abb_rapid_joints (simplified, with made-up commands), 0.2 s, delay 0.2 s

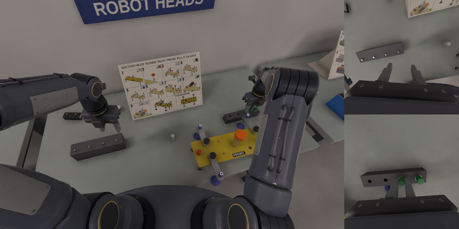R joints 4 55 -31 63 8 58 -42, 580 -395 927, 0 0 -100, 30 -95 0, 17. L joints 2 7 3 118 -25 58 15, 358 251 1066, 0 0 -100, 0 -100 0, 51. Torso joints 591. Base. Head 1 54. Camera 47 2 1596, 59 2 -81, 3 -100 0
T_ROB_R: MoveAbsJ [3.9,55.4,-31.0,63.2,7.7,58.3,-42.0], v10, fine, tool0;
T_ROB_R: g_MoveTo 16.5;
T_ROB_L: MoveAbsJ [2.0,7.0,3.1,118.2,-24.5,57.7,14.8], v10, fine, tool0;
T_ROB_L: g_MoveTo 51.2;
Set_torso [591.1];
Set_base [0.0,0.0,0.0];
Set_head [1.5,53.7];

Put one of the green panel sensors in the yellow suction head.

T_ROB_R: MoveAbsJ [-0.2,47.7,-32.8,63.3,5.7,66.2,-40.9], v300, fine, tool0;
T_ROB_R: g_MoveTo 0.4;
T_ROB_L: MoveAbsJ [2.0,6.9,3.1,118.2,-24.5,57.7,14.8], v10, fine, tool0;
Set_base [0.0,0.2,0.0];
